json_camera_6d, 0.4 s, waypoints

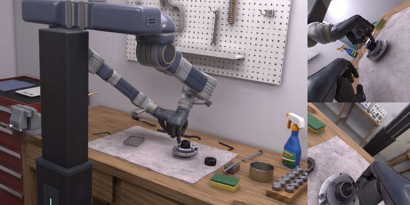R 108 167 1739, -5 97 26, -54 19 -82, 0, tips 21 44 80, 17 47 124, 6 43 74, -10 40 66, -22 39 60. L 97 143 1890, 48 85 22, -69 21 70, 8, tips 17 -31 106, 18 -64 107, 7 -44 74, -10 -40 66, -21 -39 59. Base. Camera 677, 4 -97 -26
{"right": {"position": [0.108, 0.167, 1.739], "rotation": [0.840, 0.177, -0.513, -0.540, 0.191, -0.819], "gripper": 0.000, "thumb": [0.021, 0.044, 0.080], "index": [0.017, 0.047, 0.124], "middle": [0.006, 0.043, 0.074], "ring": [-0.010, 0.040, 0.066], "little": [-0.022, 0.039, 0.060]}, "left": {"position": [0.097, 0.143, 1.890], "rotation": [-0.547, 0.482, -0.684, -0.689, 0.205, 0.695], "gripper": 0.008, "thumb": [0.017, -0.031, 0.106], "index": [0.018, -0.064, 0.107], "middle": [0.007, -0.044, 0.074], "ring": [-0.010, -0.040, 0.066], "little": [-0.021, -0.039, 0.059]}, "base": [0.000, 0.000, 0.000]}

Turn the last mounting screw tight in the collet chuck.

{"right": {"position": [0.109, 0.167, 1.739], "rotation": [0.840, 0.177, -0.513, -0.541, 0.192, -0.819], "gripper": 0.000, "thumb": [0.021, 0.044, 0.080], "index": [0.017, 0.046, 0.124], "middle": [0.006, 0.043, 0.075], "ring": [-0.010, 0.040, 0.066], "little": [-0.022, 0.039, 0.060]}, "left": {"position": [0.097, 0.143, 1.890], "rotation": [-0.547, 0.482, -0.684, -0.689, 0.204, 0.695], "gripper": 0.008, "thumb": [0.017, -0.031, 0.106], "index": [0.018, -0.064, 0.107], "middle": [0.007, -0.044, 0.074], "ring": [-0.010, -0.040, 0.066], "little": [-0.021, -0.039, 0.059]}, "base": [0.000, 0.000, 0.000]}
